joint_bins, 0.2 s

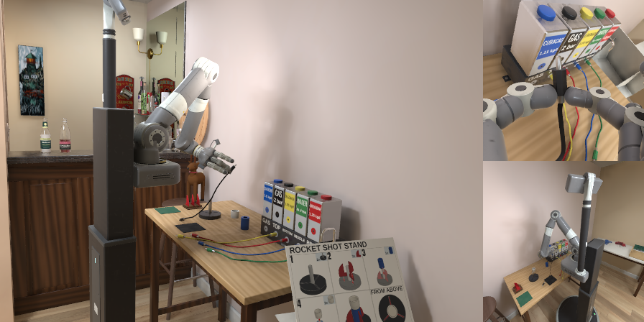R joints -1 38 41 138 129 -111 90, 468 9 309, 49 -77 -40, -67 -63 39, 7, tips 0 -19 158, 30 95 177, 0 11 160, -30 94 177. Torso joints 910. Base. Camera -533 -1444 622, 58 80 -15, 81 -58 5

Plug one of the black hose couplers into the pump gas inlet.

135 132 126 129 118 133 125 0 128 128 128 128 128 128 128 128 128 128 128 128 128 128 128 128
